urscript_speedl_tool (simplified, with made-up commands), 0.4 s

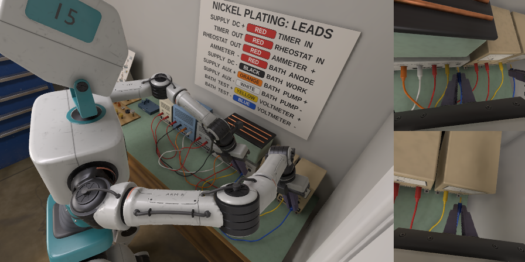R 400 704 471, 43 90 -6, 67 -37 -65, 11. L 239 699 622, 50 86 6, 70 -36 -62, 11. Base. Camera 778, 5 63 78, 100 -7 0

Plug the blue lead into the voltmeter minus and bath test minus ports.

right: speedl(in_tool([0.000, 0.004, 0.005, 0.00, 0.01, -0.03]), a=5)
right: rq_move(254)
left: speedl(in_tool([-0.008, 0.009, 0.017, -0.02, -0.02, 0.02]), a=5)
left: rq_move(255)
set_base([0.000, 0.000, 0.000])
